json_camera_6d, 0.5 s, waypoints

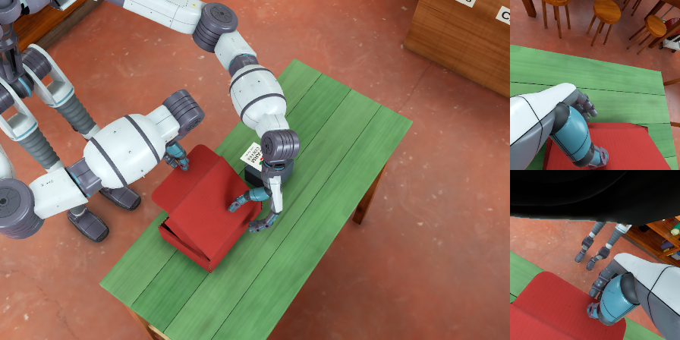R -213 -20 1544, 28 64 71, -75 -31 58, 11, tips 21 41 153, 30 73 155, 6 73 155. L -31 136 1595, -78 53 33, -63 -64 -44, 69, tips 21 -14 153, 30 -103 154, 6 -104 155. Base. Camera 1565, 0 -49 -87
{"right": {"position": [-0.213, -0.020, 1.544], "rotation": [-0.595, 0.698, -0.398, -0.754, -0.314, 0.578], "gripper": 0.011, "thumb": [0.021, 0.041, 0.153], "index": [0.030, 0.073, 0.155], "middle": [0.006, 0.073, 0.155]}, "left": {"position": [-0.031, 0.136, 1.595], "rotation": [0.021, 0.553, -0.833, -0.629, -0.640, -0.441], "gripper": 0.069, "thumb": [0.021, -0.014, 0.153], "index": [0.030, -0.103, 0.154], "middle": [0.006, -0.104, 0.155]}, "base": [0.000, 0.000, 0.000]}

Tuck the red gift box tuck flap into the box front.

{"right": {"position": [-0.212, -0.015, 1.552], "rotation": [-0.596, 0.700, -0.394, -0.717, -0.242, 0.654], "gripper": 0.000, "thumb": [0.024, 0.071, 0.142], "index": [0.029, 0.054, 0.147], "middle": [0.007, 0.063, 0.150]}, "left": {"position": [-0.031, 0.136, 1.596], "rotation": [0.019, 0.552, -0.834, -0.630, -0.641, -0.438], "gripper": 0.069, "thumb": [0.019, -0.015, 0.152], "index": [0.030, -0.103, 0.154], "middle": [0.006, -0.104, 0.155]}, "base": [0.000, 0.000, 0.000]}
